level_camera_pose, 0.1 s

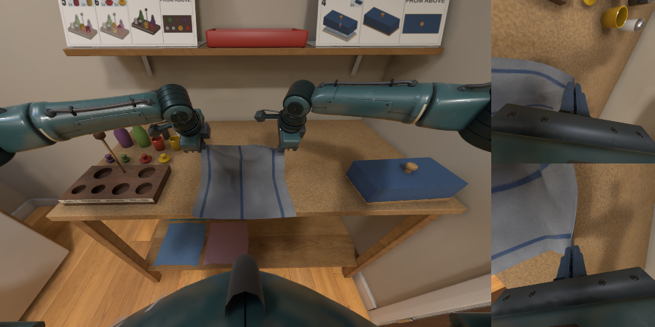R 121 326 451, 0 93 38, 1 -38 93, 3. L -144 308 443, 0 85 53, 0 -53 85, 2. Base. Head 0 41. Camera 470, 0 66 75, 100 0 0
R530582363500593538501462593003 L464577361500585553500447585002 B500500500 E500500

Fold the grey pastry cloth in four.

R531579359500589546501454589006 L464576359500585553500447585000 E501500
